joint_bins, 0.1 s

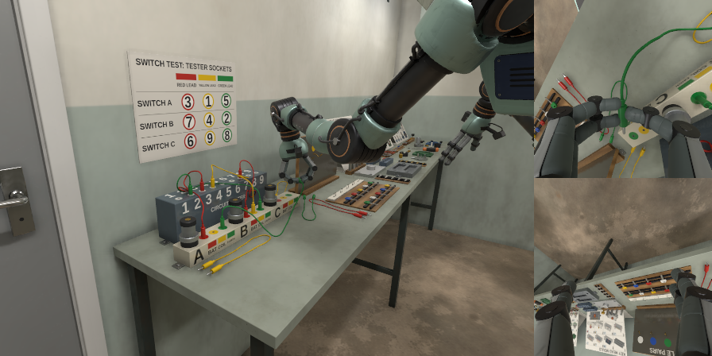R joints -3 11 138 1 -110 -92, 428 -293 223, 42 -15 -89, -6 98 -19, 126, tips 0 -75 146, 12 74 147, -12 74 147. L joints 38 4 66 17 -106 -107, 594 213 134, -5 -23 -97, 32 92 -24, 3, tips 0 11 129, 12 -10 131, -12 -10 130. Torso joints 822. Base. Camera -226 696 420, 88 -39 -28, -40 -91 1

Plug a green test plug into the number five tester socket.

128 128 128 128 128 128 255 128 128 128 128 128 128 128 128 128 134 131 124 142 127 151 0 128 128 128 128 128 128 128 128 128 128 128 128 128
